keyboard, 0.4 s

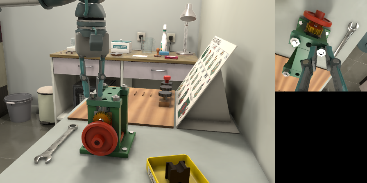R -101 169 585, 0 100 0, -96 0 -29, 16. Base. Camera 336, 1 28 96, 100 -3 0

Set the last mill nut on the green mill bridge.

> w1 e47 x16
